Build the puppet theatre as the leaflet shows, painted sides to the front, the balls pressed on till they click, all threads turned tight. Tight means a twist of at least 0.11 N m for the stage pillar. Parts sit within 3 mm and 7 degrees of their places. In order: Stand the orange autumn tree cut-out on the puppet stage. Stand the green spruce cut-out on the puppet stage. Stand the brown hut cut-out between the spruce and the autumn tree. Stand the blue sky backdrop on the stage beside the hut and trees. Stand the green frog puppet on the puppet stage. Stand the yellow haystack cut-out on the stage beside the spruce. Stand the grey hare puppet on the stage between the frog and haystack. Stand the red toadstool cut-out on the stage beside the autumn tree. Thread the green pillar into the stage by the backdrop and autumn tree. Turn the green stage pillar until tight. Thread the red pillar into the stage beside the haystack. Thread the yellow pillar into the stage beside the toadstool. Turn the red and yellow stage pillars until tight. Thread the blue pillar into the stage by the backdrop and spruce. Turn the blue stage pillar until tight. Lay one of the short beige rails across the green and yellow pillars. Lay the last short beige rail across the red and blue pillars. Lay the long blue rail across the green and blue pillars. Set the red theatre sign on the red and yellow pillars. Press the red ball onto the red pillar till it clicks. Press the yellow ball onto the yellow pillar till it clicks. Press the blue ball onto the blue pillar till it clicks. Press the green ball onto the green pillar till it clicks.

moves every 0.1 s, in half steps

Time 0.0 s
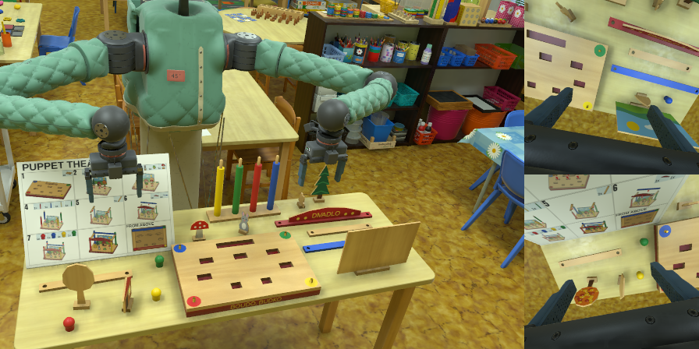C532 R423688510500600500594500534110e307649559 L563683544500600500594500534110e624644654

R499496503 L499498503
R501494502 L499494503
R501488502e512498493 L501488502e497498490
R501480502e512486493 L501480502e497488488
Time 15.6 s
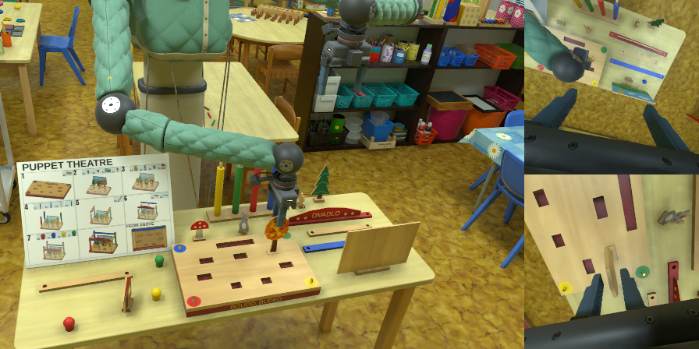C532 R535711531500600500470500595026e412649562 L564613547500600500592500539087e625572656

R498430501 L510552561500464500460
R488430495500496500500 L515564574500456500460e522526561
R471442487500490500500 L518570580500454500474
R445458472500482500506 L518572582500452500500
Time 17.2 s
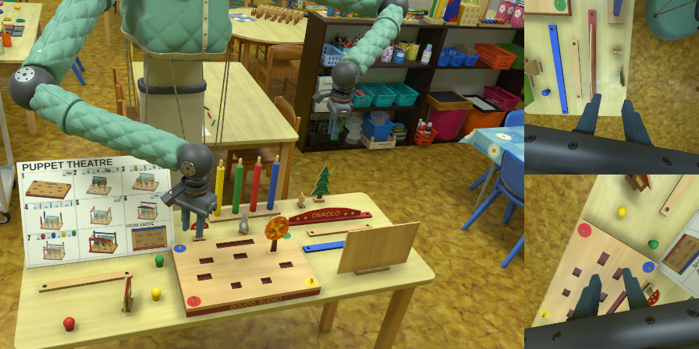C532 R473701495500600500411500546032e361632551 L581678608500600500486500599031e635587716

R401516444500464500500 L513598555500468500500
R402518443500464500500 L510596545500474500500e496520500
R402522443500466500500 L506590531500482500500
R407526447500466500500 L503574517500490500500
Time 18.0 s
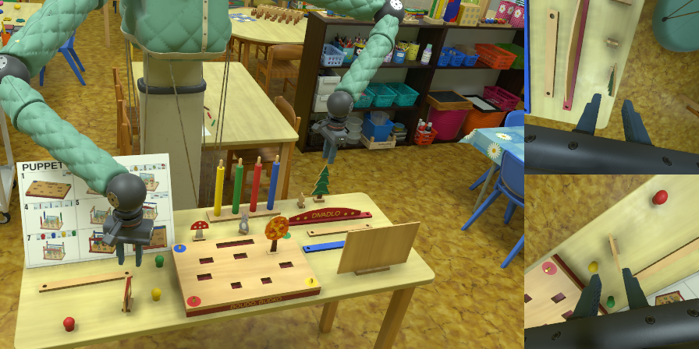C532 R438714475500600500400500503032e343627554 L583705617500600500468500595031e634593719

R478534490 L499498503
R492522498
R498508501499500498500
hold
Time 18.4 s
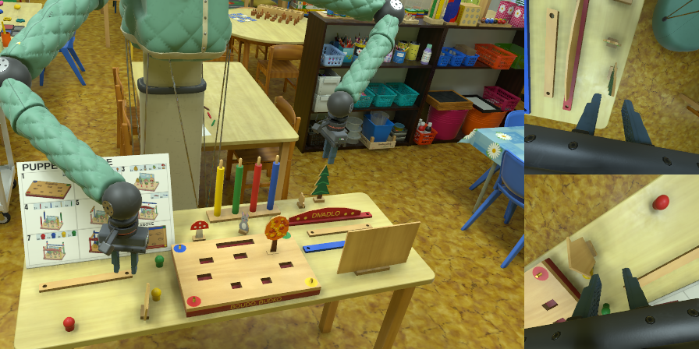C532 R436718474500600500400500501032e343629555 L583705617500600500468500595031e634593719

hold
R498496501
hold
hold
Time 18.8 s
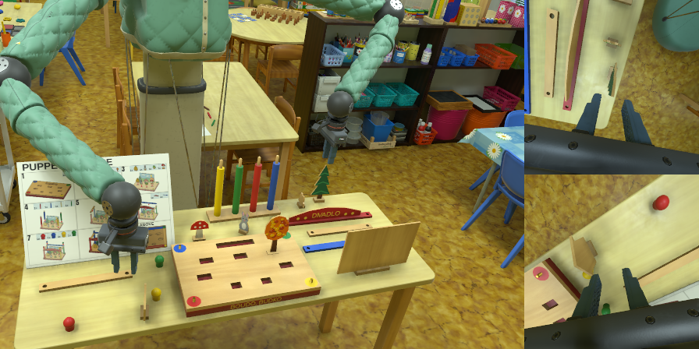C532 R436718474500600499400500501032e343629555 L583705617500600500468500595031e634593719

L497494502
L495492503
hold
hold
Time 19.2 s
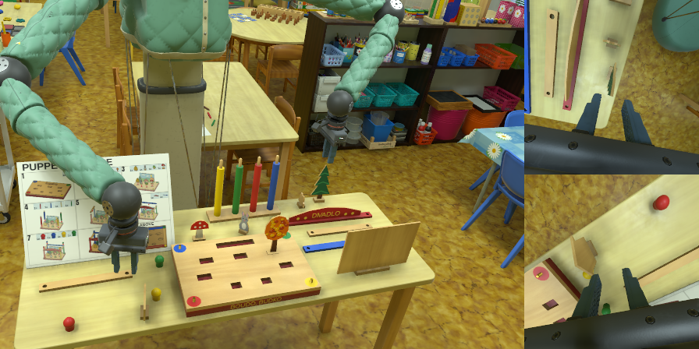C532 R437718474500600499400500501032e343629555 L583704617500600500468500595031e634593719

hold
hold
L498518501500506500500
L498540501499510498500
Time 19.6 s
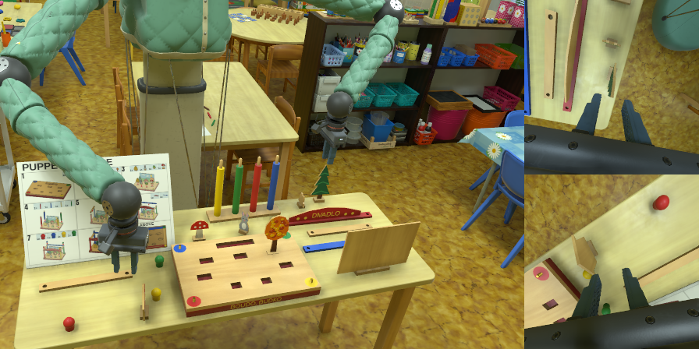C532 R437718474500600499400500501032e343629555 L583707617500600500471500596031e634593719

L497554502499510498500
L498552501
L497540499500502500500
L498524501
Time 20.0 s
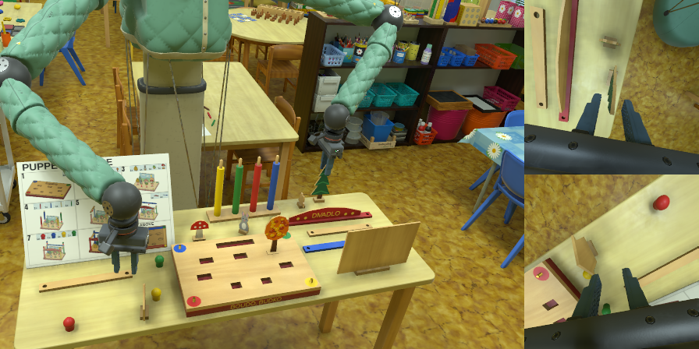C532 R437718474500600500400500501032e343629555 L583717617500600500474500596031e633598715

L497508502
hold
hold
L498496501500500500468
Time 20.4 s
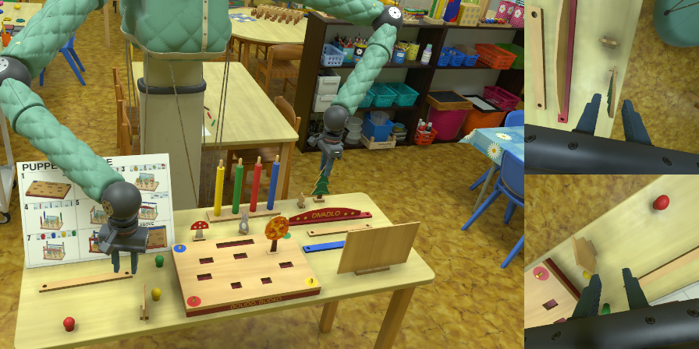C532 R437718474500600499400500501032e343629555 L583718617500600500474500597031e633599715

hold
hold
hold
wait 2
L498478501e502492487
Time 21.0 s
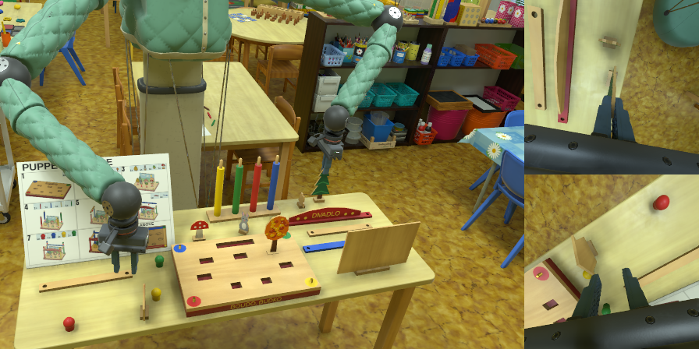C532 R437718474500600499400500501032e343629555 L583718617500600500474500597004e633599715

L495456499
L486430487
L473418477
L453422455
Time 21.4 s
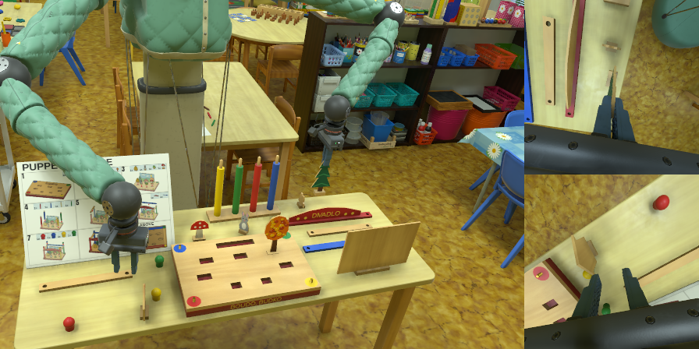C532 R437718474500600499400500501032e343629555 L580706615500600500474500597004e633595715

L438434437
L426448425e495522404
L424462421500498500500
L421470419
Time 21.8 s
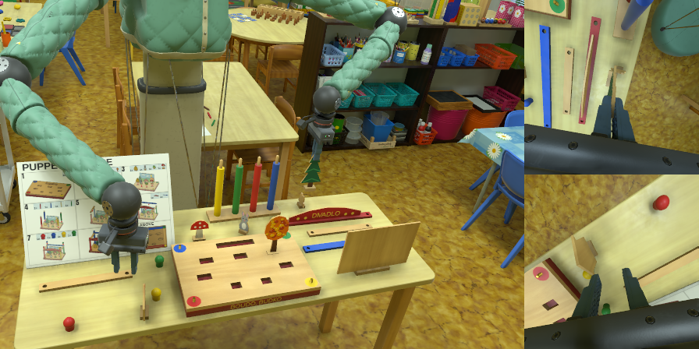C532 R437718474500600500400500501032e343629555 L567695600500600500473500596004e632598700

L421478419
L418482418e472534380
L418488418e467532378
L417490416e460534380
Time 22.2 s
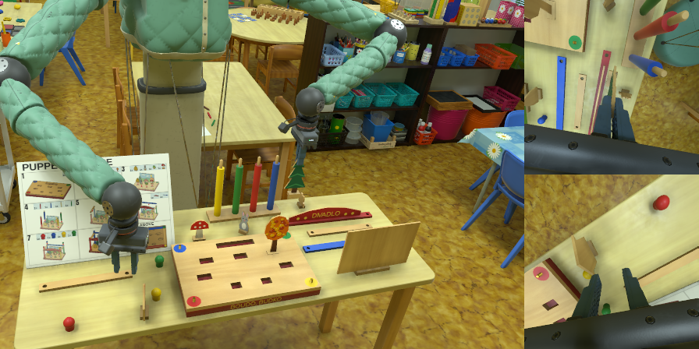C532 R437718474500600500400500501032e343628555 L553693585500600500473500596004e628604678

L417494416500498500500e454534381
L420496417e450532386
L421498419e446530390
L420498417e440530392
